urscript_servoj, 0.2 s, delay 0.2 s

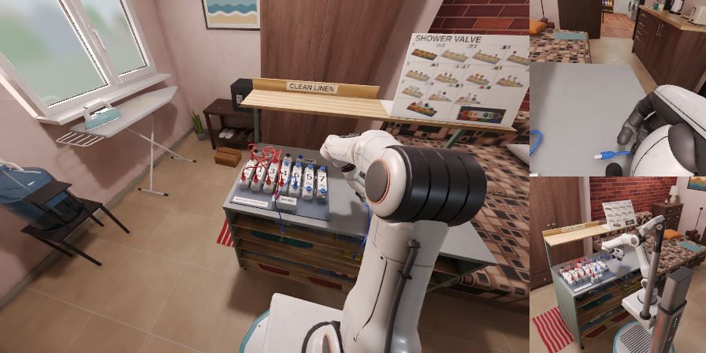R joints -6 22 101 -72 83 131, 645 -127 957, 37 -21 -90, -47 -88 1, 16, tips 24 40 154, 25 93 156, 9 62 105, -14 57 94, -30 55 85. Torso joints 470. Base. Head 14 43. Camera 22 176 1541, 71 17 -69, 23 -97 0
servoj([-0.1001, 0.3890, 1.7559, -1.2535, 1.4489, 2.2916])
rq_move(225)
set_thumb([0.024, 0.040, 0.154])
set_index([0.025, 0.093, 0.156])
set_middle([0.009, 0.062, 0.105])
set_ring([-0.014, 0.057, 0.094])
set_little([-0.030, 0.055, 0.085])
set_torso([0.470])
set_base([0.000, 0.000, 0.0000])
set_head([0.2359, 0.7573])

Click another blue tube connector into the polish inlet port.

servoj([0.0211, 0.3229, 1.9193, -1.2301, 1.0882, 2.1031])
rq_move(233)
set_thumb([0.024, 0.044, 0.153])
set_index([0.025, 0.088, 0.155])
set_middle([0.009, 0.062, 0.104])
set_ring([-0.014, 0.057, 0.093])
set_little([-0.030, 0.055, 0.084])
